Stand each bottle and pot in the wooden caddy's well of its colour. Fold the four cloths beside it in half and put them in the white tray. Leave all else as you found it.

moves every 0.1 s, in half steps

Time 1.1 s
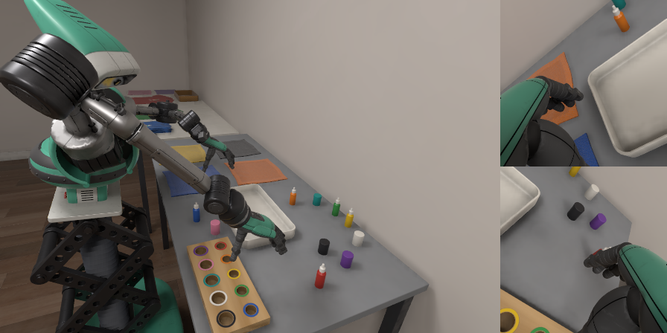C525 R509617384501600501590499543096t515488623i521606624m504606625r487607622l472604602e427514355 L473617498499600500410500456096t515512623i521394624m504394625r487393622l472396602e406580560

hold
hold
Ri501500500r500489501l500498501
Ri502500500m501500500r500458494l502476507
Ri502500500m502500500r502437467l506446496
Rm502500500r503451448l507440468
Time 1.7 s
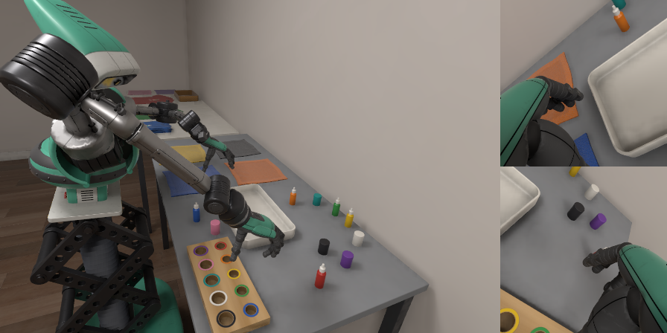C525 R509617384501600501590499543096t515488623i523605624m505606625r489549601l476561605e427514355 L473617498499600501410500456096t515512623i521394624m504394625r487393622l472396602e406580560

Rl505463455
Rl501490466
Rl500500486
Rr500500495l500501494
R501498501
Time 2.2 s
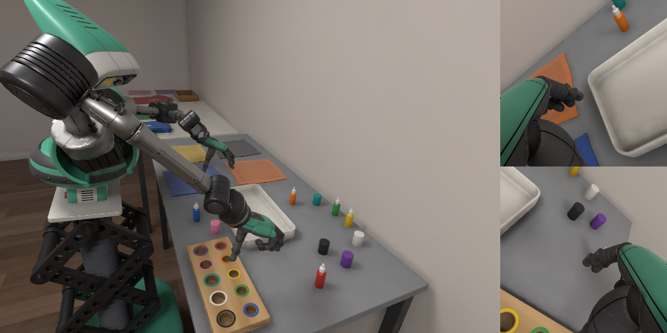C525 R509617384501600501590499543096t515488623i523606624m506606625r490540568l478539561e427514355 L473617498499600501410500456096t515512623i521394624m504394625r487393622l472396602e406580560

R509496502501498496500
R523490504502496489500
R539484505503494481500
R556476507503492476500
R568470507504492469500
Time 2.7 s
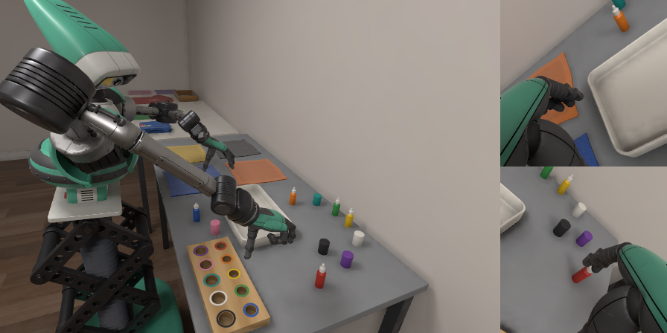C525 R519613386515599503587485548096t515488623i523606624m506606625r490540566l479539560e427519351 L473617498499600500410500456096t515512623i521394624m504394625r487393622l472396602e406580560

R581460508505492461500
R591452506503494457500
R599444500500498452500e518562468
R603438496497502449500e521574468
R607434488496508448500e524584470
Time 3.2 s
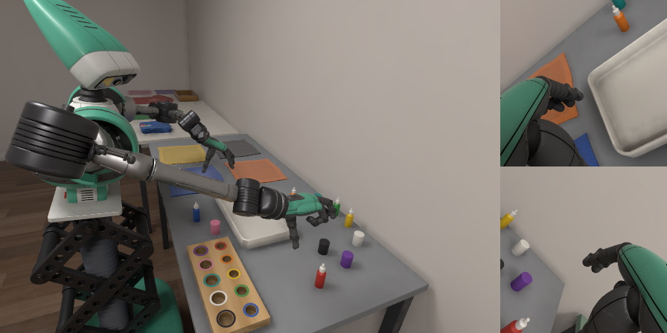C525 R546598387554584505572451549096t515488623i523606624m506606625r490540566l479539560e431534342 L473617498499600500410500456096t515512623i521394624m504394625r487393622l472396602e406580560

R607432483494514449500e533592478
R604434477492520452500e539598486
R599440473489524461500e545598497
R592450475488528468500e556598510
R585460480489532477500
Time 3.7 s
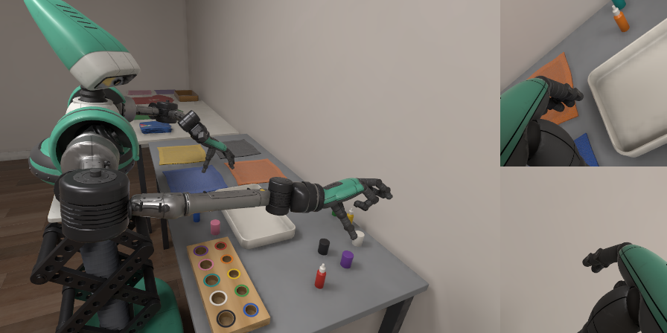C525 R573582380579560486560431541096t515488623i523606624m506606625r490540566l479539560e442559340 L473617498499600501410500456096t515512623i521394624m504394625r487393622l472396602e406580560

R577470489492534488500
R564478498505540497500
R544486507522546506500
R526504516532546518500e563564567
R511526523536540529500e558560573
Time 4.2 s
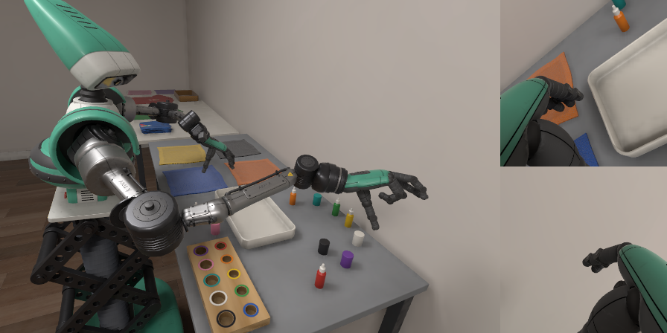C525 R585580380565569469574433505096t515488623i523606624m506606625r490540566l479539560e459578354 L473617498499600501410500456096t515512623i521394624m504394625r487393622l472396602e406580560

R506554529533530538500e552552576
R506572535531518544500e547540577
R503584545528508547500e541532577
R498582557524500545500e534524573
R488576567522496541500e528518568
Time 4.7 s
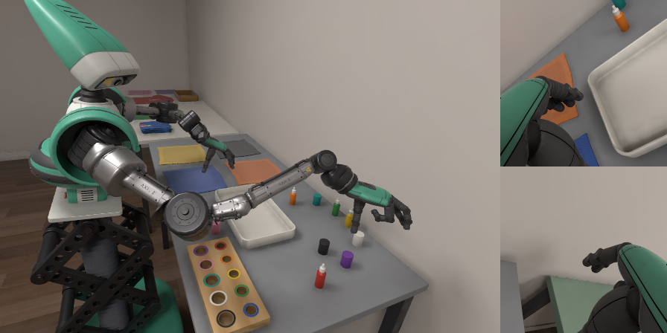C525 R584601392528595484594470484096t515488623i523606624m506606625r490540566l479539560e471588374 L473617498499600501410500456096t515512623i521394624m504394625r487393622l472396602e406580560

R483568570519492539500e522514563
R481556569518490534500e517508553
R482546562516488527500e514506545
R483534549513490522500e509504535
R486520536508492515500
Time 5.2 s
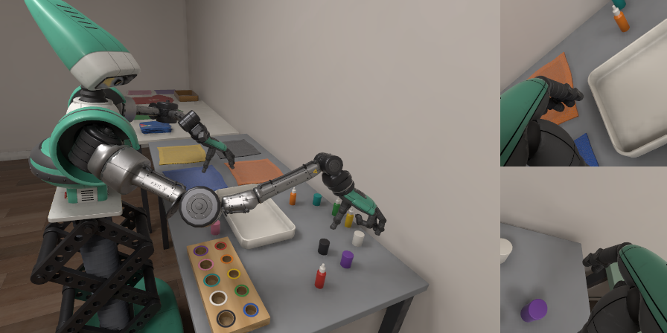C525 R579614409502600499600498491096t515488623i523606624m506606625r490540566l479539560e475590388 L473617498499600501410500456096t515512623i521394624m504394625r487393622l472396602e406580560

R491510519
R496504507
R499502501501500501500
R500500500
hold
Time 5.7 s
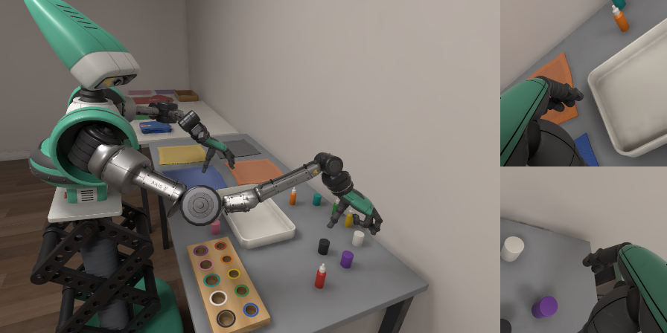C525 R578615411500600500600500493096t515488623i523606624m506606625r490540566l479539560e475590389 L473617498499600501410500456096t515512623i521394624m504394625r487393622l472396602e406580560

Ri500498501
R501506499t500505501i500496501m500497500r500501499l500500499
R503514500t500503501i500495501r500501500l501500500
R506528500t500504501i500495500m500495500
R508538500t500507501i501495500m500492500
R510546501t500506500i501495500m500489500
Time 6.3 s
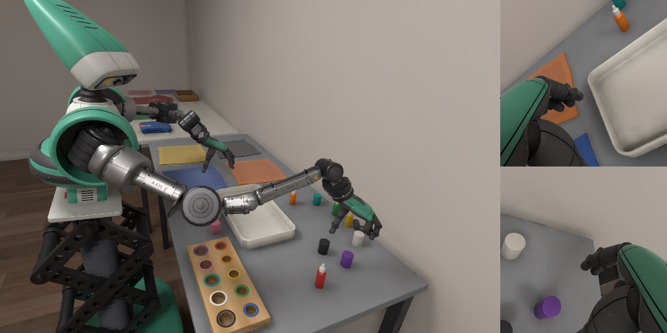C525 R579621411500600500600500493090t515494625i523598625m506600625r490541566l479539560e475591390 L473617498499600501410500456096t515512623i521394624m504394625r487393622l472396602e406580560

R509546502t500507500i500493500m500488500
R507542501t500509500i500495500m500495500
R504538498t500506500i500495500m500495500
R503536500t500504500i500495500m500495500
R500536500t500503500i500495500
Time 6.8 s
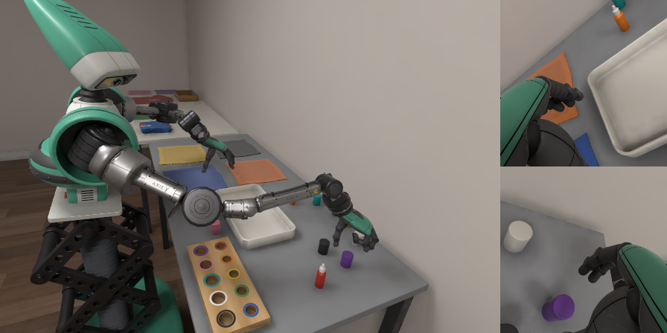C525 R581632411500600500600500493069t515505625i524589625m506588625r490541566l479539560e475593392 L473617498499600501410500456096t515512623i521394624m504394625r487393622l472396602e406580560

R499536501t500504500i500495500m500495500
R499536499i500495500m500495500
R500530500t500504500i500495500m500495500
R500524500t500504500i500495500
R499518501t500504500
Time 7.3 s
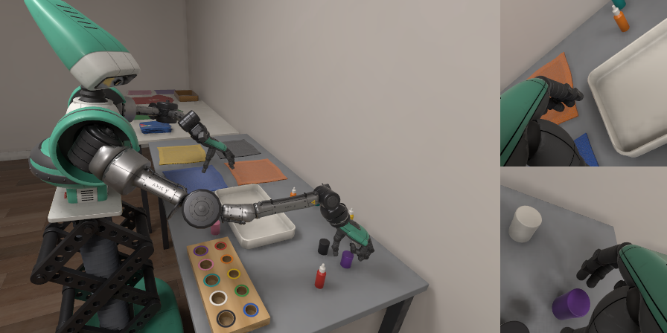C525 R581641411500600500600500492056t515510625i524581625m506580625r490541566l479539560e474596394 L473617498499600501410500456096t515512623i521394624m504394625r487393622l472396602e406580560

R499510501t500504500
R500504500i500498500m500498500
Rt500510499i500494500m500494499r500500498l500500498
Rt500502500i500499500m500499500r500499500l499500500
Rt500499500i500502500m500502500
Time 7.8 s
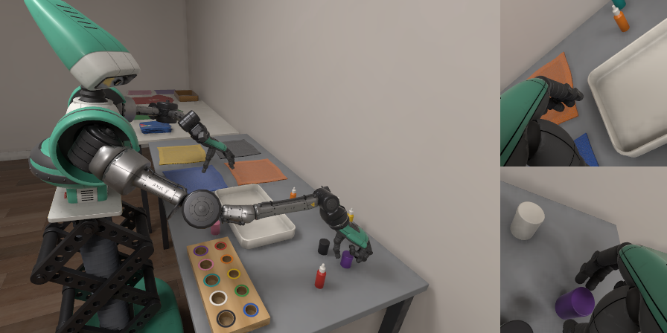C525 R581642411500600500600500492043t515518624i524576625m506576625r490540565l479539559e474596394 L473617498499600501410500456096t515512623i521394624m504394625r487393622l472396602e406580560

Rt500501500i500497500m500497500r500500501l500500501
Rt500504500i500495500
Rt500505500i500495500
Rt500504500i500495500m500496500
Rt500504500i500495500m500496500
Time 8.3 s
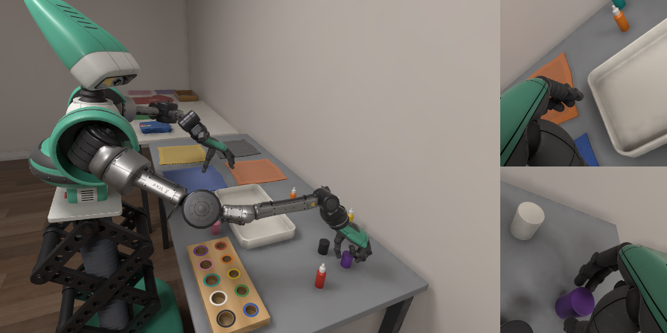C525 R581642411500600500600500492037t515521624i524572625m506573625r490540566l479539560e474596394 L473617498499600501410500456096t515512623i521394624m504394625r487393622l472396602e406580560

Rt500504500i500495500m500496500
Rt500504500i500495500m500496500
Rt500504500i500495500m500496500
Rt500499500i500499500m500496500
Rt500499500m500496501
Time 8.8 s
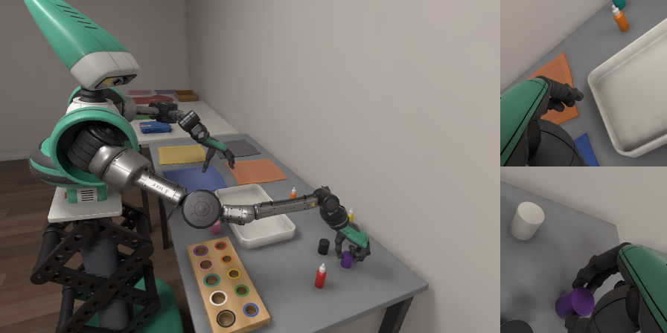C525 R581642411500600500600500492028t515524625i524566626m506567625r490540566l479539560e474596394 L473617498499600501410500456096t515512623i521394624m504394625r487393622l472396602e406580560

Rt500505499i499497499m501500500
Rt501512498i499494499m500498499r500500498l500500498
Rt501514497i499493498m500497498r500500497l501500497
Rt501511497
Rt501511498i499492498m500495498r500500497l501501497
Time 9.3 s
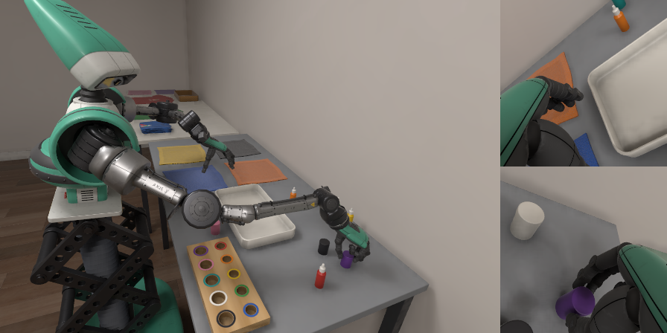C525 R581642411500600500600500492026t515525624i524566625m506566625r490540563l479539557e474596394 L473617498499600501410500456096t515512623i521394624m504394625r487393622l472396602e406580560

Rr500500497
Rl500500498
Rt501512497r500500497l500500498
Rt501513497l500500498
R499498499r500500497l500501498
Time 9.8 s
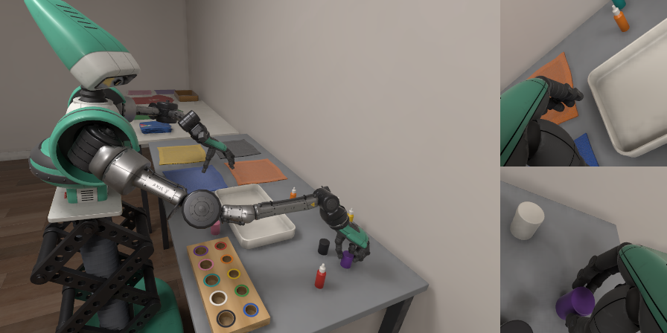C525 R581642411500600500600500492026t515525624i524565626m506566625r491540559l479540553e474596394 L473617498499600501410500456096t515512623i521394624m504394625r487393622l472396602e406580560

R499490499r499501498l500501498
R497478500
R493462502
R485450502500496500500r500501499l500501499
R469442502500484500500
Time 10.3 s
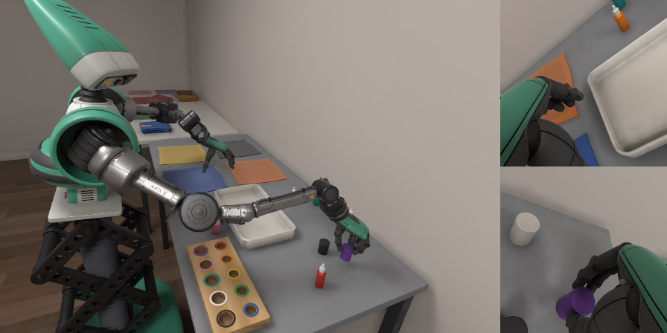C525 R579633411500600500600500495026t515525624i524565626m506566625r490541557l478541551e473596391 L473617498499600500410499456096t515512623i521394624m504394625r487393622l472396602e406580560

R453444501500472500500t502514497i499492498m500495498r500501499
R441458501501464501500t502515497i499491498m500494498r500501499
R433474499500462503500t502515496
R429486496500462503500r500501499
R427492494501462501500
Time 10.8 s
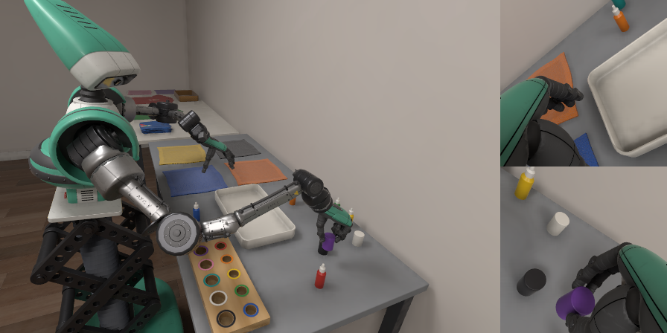C525 R562625411501600500596500527025t515526624i524565626m507566625r490543556l478542551e465601376 L473617498499600500410499456096t515512623i521394624m504394625r487393622l472396602e406580560

R427496494501460501500
R428496497500460503500
R428496497500462503500
R427496494503462503500
R427496494503462503500
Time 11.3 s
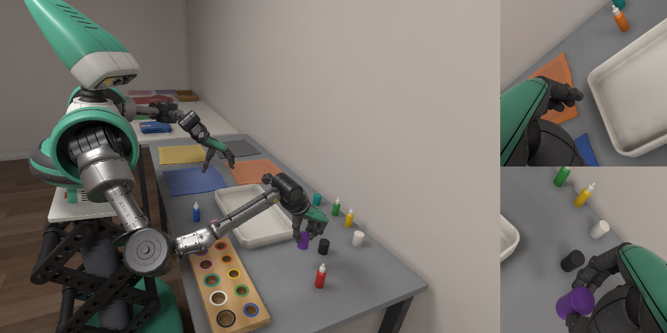C525 R543624409501600500581499558025t515526624i524565626m507566625r490543556l478542551e453603361 L473617498499600500410499456096t515512623i521394624m504394625r487393622l472396602e406580560

R427496494500462503500
R426498496500462503500
R425498497501462501500
R422500500501462501500
R417502503500462503500
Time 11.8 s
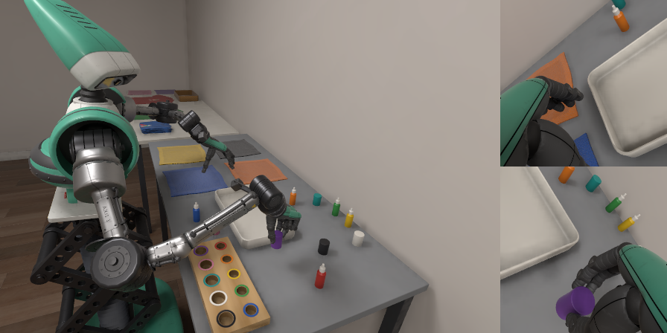C525 R523624408501600500557499582025t515526624i524565626m507566625r490543556l478542551e441603353 L473617498499600500410499456096t515512623i521394624m504394625r487393622l472396602e406580560

R414504506500462503500
R414504506500462503500
R414504506500462503500
R413504508500462503500
R413504508500462503500
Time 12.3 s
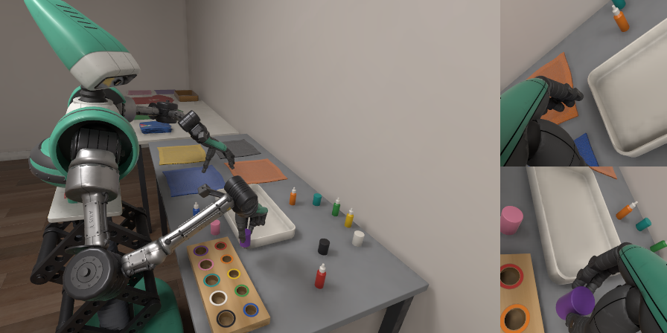C525 R500625410501600499526500597025t515526624i524565626m507566625r490543556l478542551e429608350 L473617498499600500410499456096t515512623i521394624m504394625r487393622l472396602e406580560

R414504506501462501500
R414506506501462501500
R417506506500462503500
R424510507500466503500t503515497i498490497
R435514506500470503500
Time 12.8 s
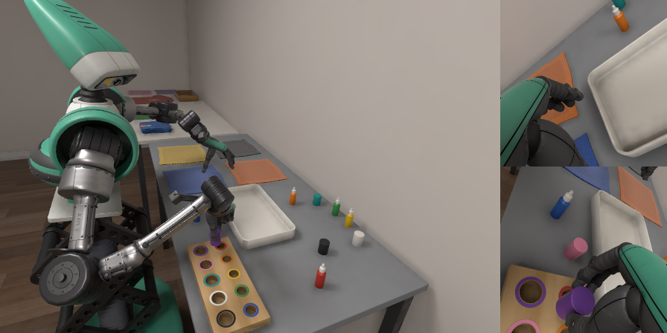C525 R479627411501600500494500600025t516525624i524565626m506566625r490543556l478542551e418611350 L473617498499600500410499456096t515512623i521394624m504394625r487393622l472396602e406580560

R448520504500478503500
R460524502500486503500
R470524503501492501500
R477522501501494501500
R485516502500494500500
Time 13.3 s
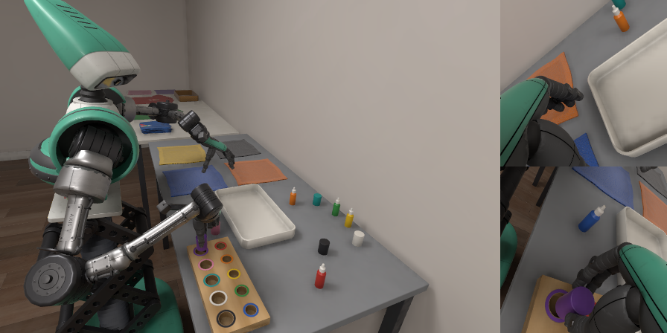C525 R470633412500600500483500598025t516525625i524565626m506565625r490543556l478542551e410613350 L473617498499600500410500456096t515512623i521394624m504394625r487393622l472396602e406580560

R490508502
hold
R500500500
R500500500
hold
R500500500
R501502501500500503500
R501504501
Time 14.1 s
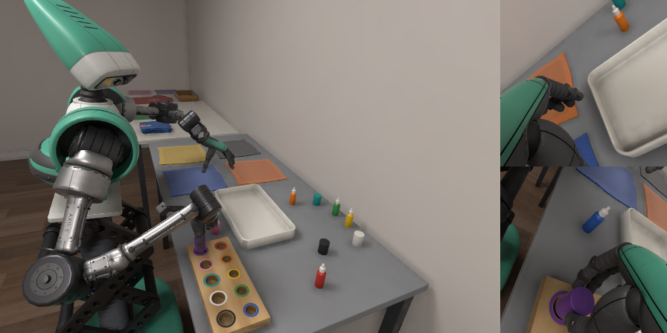C525 R469634412500600500482500598025t516525625i524565626m506565625r490543556l478542551e409613350 L473617498499600501410500456096t515512623i521394624m504394625r487393622l472396602e406580560

R503504503499500504500
R503504503499500504500t501515496i499491497
R501504501499500504500
hold
R499500501
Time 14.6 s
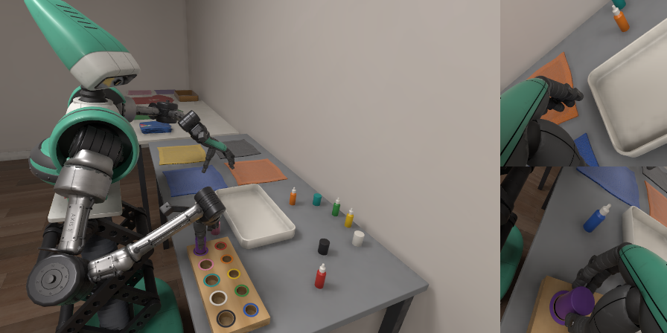C525 R470636413496600499482500598025t516525625i524565625m506566625r490543556l478542551e411612350 L473617498499600501410500456096t515512623i521394624m504394625r487393622l472396602e406580560

hold
hold
R500500500
R500502500
R501504501
R500506500
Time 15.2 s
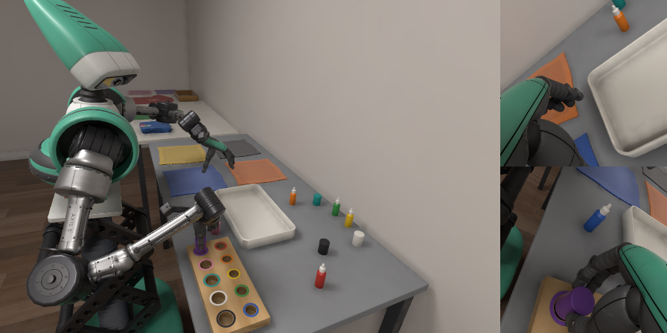C525 R470636413496600499482500598025t516525625i524565625m506566625r490543556l478542551e411613350 L473617498499600501410500456096t515512623i521394624m504394625r487393622l472396602e406580560

R500508500
R500510500
R500512500
R500512500
R500512500
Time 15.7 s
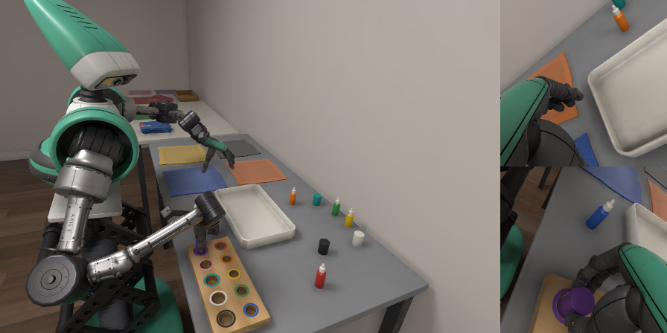C525 R470639413496600499482500598025t516525625i524565625m506566625r490543556l478542551e410613350 L473617498499600501410500456096t515512623i521394624m504394625r487393622l472396602e406580560

R499508499
R499506499
hold
hold
hold
Rt500508498i499495499m500497499
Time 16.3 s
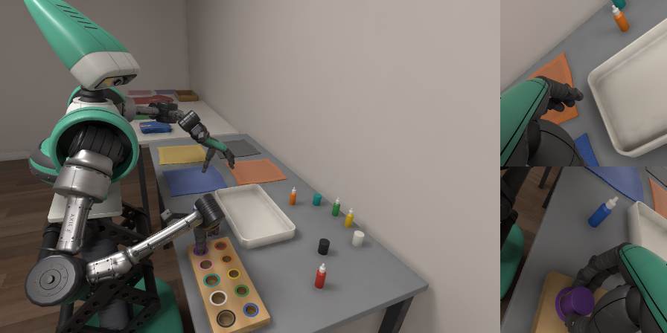C525 R470641413496600499482500598025t516525625i524565625m506566625r490543556l478542551e409613350 L473617498499600501410500456096t515512623i521394624m504394625r487393622l472396602e406580560

Rt500499500i500499500m500499500
Ri500501500m500501500
Rt500499500i500502500m500502500
Rt500499500i500503500m500503500
Rt500498500i500503500m500503500
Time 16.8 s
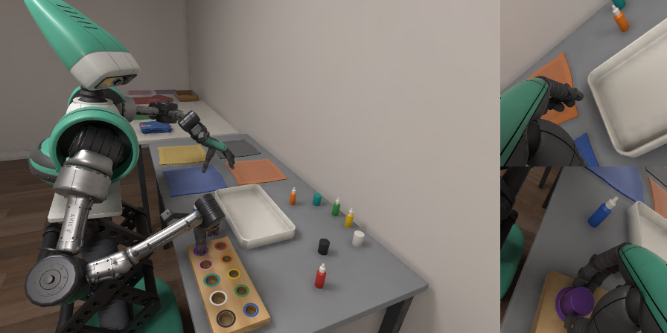C525 R470641413496600499482500598031t516523625i524568626m507568625r490543556l478542551e409613350 L473617498499600501410500456096t515512623i521394624m504394625r487393622l472396602e406580560

Rt500493500i500509500m500508500r500500503l500499503
Rt500491500i500511500m500510500r500499503
Rt500494500m500508500r500498507l501498506
Ri499504500r500499504
Rr500500504l500500503
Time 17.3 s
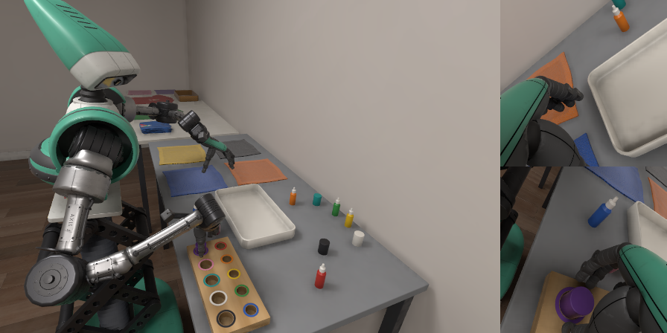C525 R470641413496600499482500598050t515514625i524579626m507579625r490541563l479540557e410613350 L473617498499600501410500456096t515512623i521394624m504394625r487393622l472396602e406580560

Rr500500502l500500502
Rr500500502
Rr500500502
Rl500500501
Rr500499501
Rr500499501
R500496500
R500490500
R500480500
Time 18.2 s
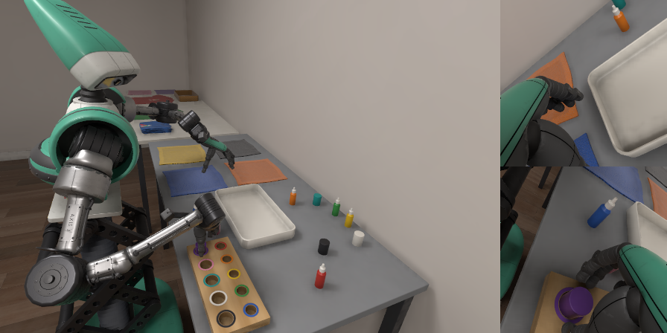C525 R470640413496600499482500598050t515514625i523580626m507579625r490540566l478540559e410613350 L473617498499600501410500456096t515512623i521394624m504394625r487393622l472396602e406580560

R500468503
R502462507
R504462514
R509470532
R513484555501502499500
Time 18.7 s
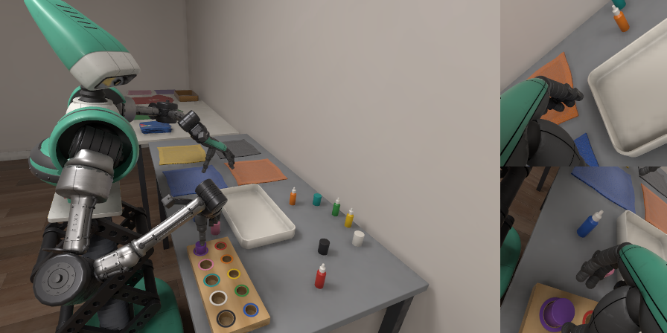C525 R471631416496600499482500598050t515514625i523580626m507579625r490540566l478540559e416612350 L473617498499600501410500456096t515512623i521394624m504394625r487393622l472396602e406580560

R518492573501504496500
R520496582501506496500
R519500584501506496500t500498500i500502500m500502500
R519504578
R515510561503504497500
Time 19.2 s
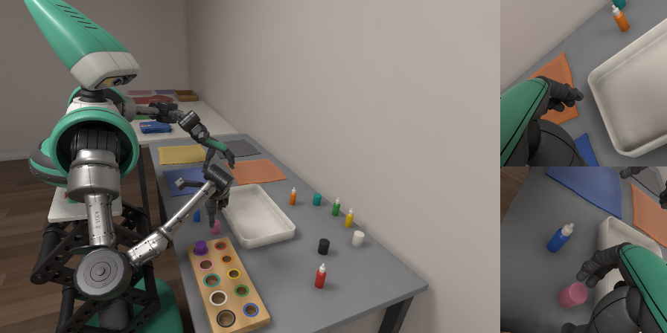C525 R475630437499600499485501599053t515513625i523581626m507580625r490540566l478540559e433610353 L473617498499600501410500456096t515512623i521394624m504394625r487393622l472396602e406580560

R509520541
R504530522
R500534508
R499534501
R500532500
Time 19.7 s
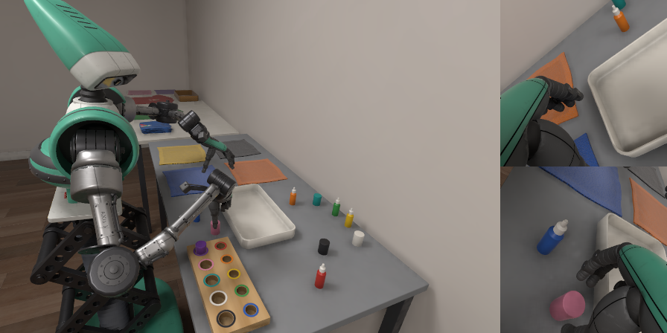C525 R476638443500600500487500599054t515513625i523581626m507581625r490540566l478540559e434612356 L473617498499600501410500456096t515512623i521394624m504394625r487393622l472396602e406580560

R500526500t500501500i500499500
R500518500
hold
R500502500
hold
hold
